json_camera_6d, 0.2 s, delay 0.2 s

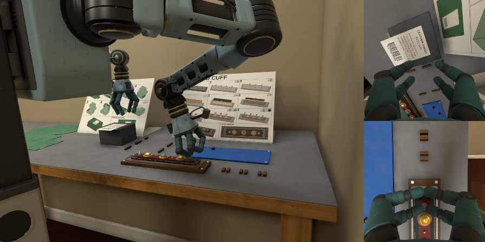R 45 107 733, 37 93 5, -40 21 -89, 0, tips 19 -7 107, 19 6 107, -19 10 109, -19 -10 109. L -241 -44 1047, 6 98 20, 69 -19 70, 40, tips 19 28 131, 19 -28 131, -19 -28 131, -19 28 131. Base. Camera 293, -6 -98 -20
{"right": {"position": [0.045, 0.107, 0.733], "rotation": [0.838, -0.312, -0.447, -0.397, 0.213, -0.893], "gripper": 0.000, "thumb": [0.019, -0.007, 0.107], "index": [0.019, 0.006, 0.107], "middle": [-0.019, 0.010, 0.109], "ring": [-0.019, -0.010, 0.109]}, "left": {"position": [-0.241, -0.044, 1.047], "rotation": [-0.725, -0.093, 0.683, 0.686, -0.189, 0.703], "gripper": 0.040, "thumb": [0.019, 0.028, 0.131], "index": [0.019, -0.028, 0.131], "middle": [-0.019, -0.028, 0.131], "ring": [-0.019, 0.028, 0.131]}, "base": [0.000, 0.000, 0.000]}

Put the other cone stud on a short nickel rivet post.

{"right": {"position": [0.047, 0.110, 0.734], "rotation": [0.839, -0.312, -0.447, -0.397, 0.213, -0.893], "gripper": 0.000, "thumb": [0.019, -0.007, 0.108], "index": [0.019, 0.006, 0.108], "middle": [-0.019, 0.007, 0.107], "ring": [-0.019, -0.006, 0.107]}, "left": {"position": [-0.241, -0.044, 1.046], "rotation": [-0.725, -0.093, 0.683, 0.686, -0.189, 0.703], "gripper": 0.040, "thumb": [0.019, 0.028, 0.131], "index": [0.019, -0.028, 0.131], "middle": [-0.019, -0.028, 0.131], "ring": [-0.019, 0.028, 0.131]}, "base": [0.000, 0.000, 0.000]}
